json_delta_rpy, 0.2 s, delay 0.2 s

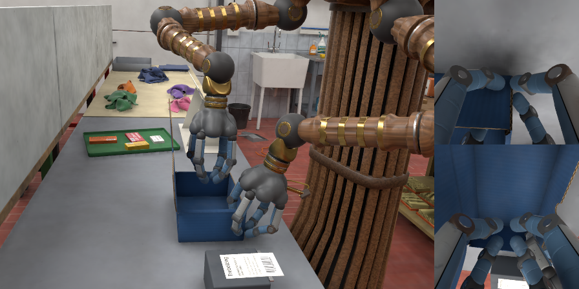R 545 149 137, 10 15 -98, -56 83 7, 22, tips 0 -21 179, 21 0 179, 0 21 179, -21 0 179. L 498 264 33, 32 -13 -94, -43 86 -27, 16, tips 0 20 173, 19 2 172, 1 -15 172, -22 1 173. Base. Camera 951 1028 558, -41 -85 -33, -91 42 6

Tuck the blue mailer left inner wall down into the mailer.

{"right": {"position": {"x": 10.5, "y": 23.6, "z": -5.3}, "rotation": {"roll": 0.2, "pitch": -0.3, "yaw": -0.8}, "grip": 0.06, "thumb": {"thumb_x": 0.0, "thumb_y": 3.0, "thumb_z": 0.4}, "index": {"index_x": -3.7, "index_y": 0.5, "index_z": 0.3}, "middle": {"middle_x": 0.0, "middle_y": -3.6, "middle_z": 0.3}, "ring": {"ring_x": 3.7, "ring_y": 0.0, "ring_z": 0.3}}, "left": {"position": {"x": 0.0, "y": 0.0, "z": -1.8}, "grip": 0.00, "thumb": {"thumb_x": 0.0, "thumb_y": -1.0, "thumb_z": -0.9}, "index": {"index_x": -2.4, "index_y": -0.3, "index_z": -1.4}, "middle": {"middle_x": 0.2, "middle_y": 0.9, "middle_z": -1.1}, "ring": {"ring_x": 2.1, "ring_y": -0.4, "ring_z": -1.1}}}
